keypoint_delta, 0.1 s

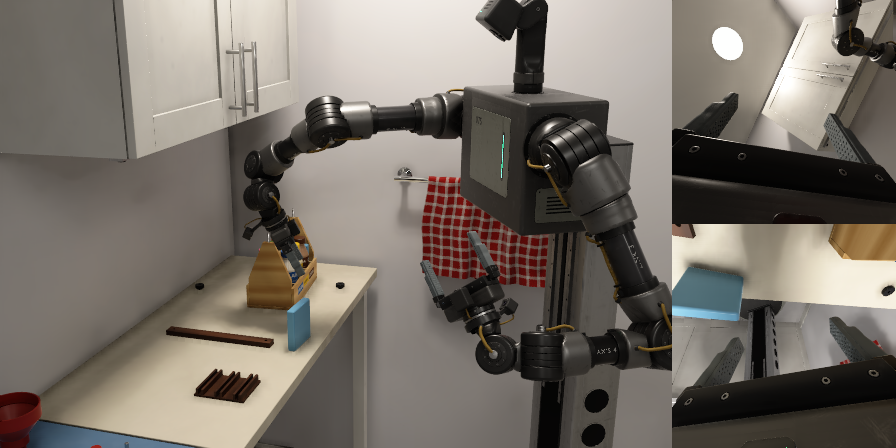R -106 646 1859, 44 90 5, -9 -1 100, 110. L 211 446 1337, -37 -77 53, -66 62 43, 110. Base. Camera 824, 0 28 96, 100 1 0

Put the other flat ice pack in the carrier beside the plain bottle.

R501508471475498479523501479 B500500500
